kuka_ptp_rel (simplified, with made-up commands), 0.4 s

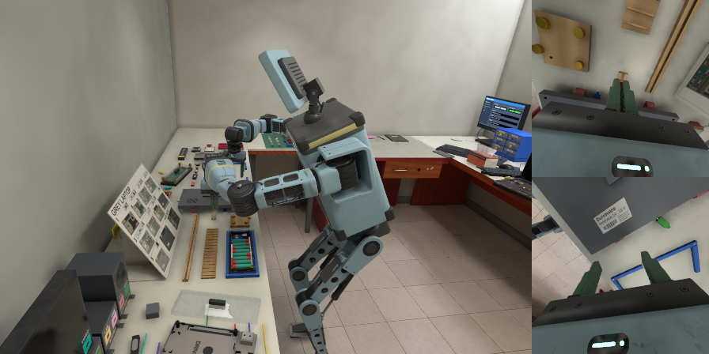R joints 102 67 -79 124 84 -91 -18, 412 -308 907, 0 1 -100, 96 -27 0, 71. L joints 98 4 -79 80 70 -97 -16, 498 -40 863, 1 1 -100, 100 2 1, 3. Torso joints 411. Base. Camera 418 1198 1530, -10 -92 -39, -99 10 4

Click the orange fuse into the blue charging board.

R: PTP_REL {A1 -0.03, A2 0.07, A3 -0.01, A4 -0.02, A5 0.00, A6 0.06, A7 -0.09}
L: PTP_REL {A1 0.28, A2 16.21, A3 -0.02, A4 23.81, A5 4.39, A6 -2.02, A7 7.20}
L: GRIP(0.0)
